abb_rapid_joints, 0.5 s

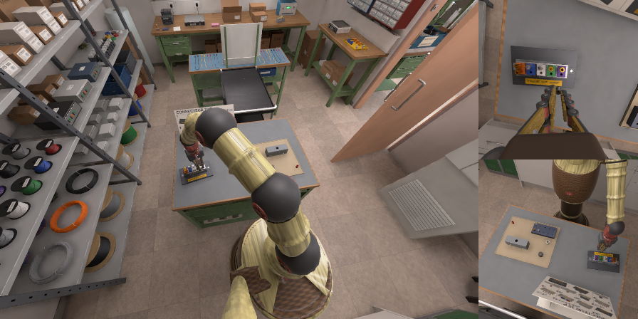R joints -29 36 30 75 -1 39 15, 597 310 137, -1 -2 -100, 26 -97 1, 10. Torso joints 411. Base. Camera 48 182 1028, 52 -12 -85, -22 -98 0
MoveAbsJ [-28.8,36.1,30.0,75.2,-0.7,39.4,14.5], vmax, fine, tool0;
g_MoveTo 10.3;
Set_torso [410.7];
Set_base [0.0,0.0,0.0];

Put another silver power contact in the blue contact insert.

MoveAbsJ [-33.5,44.3,25.7,65.5,0.1,44.7,18.6], vmax, fine, tool0;
g_MoveTo 5.4;
Set_base [0.2,0.0,0.0];
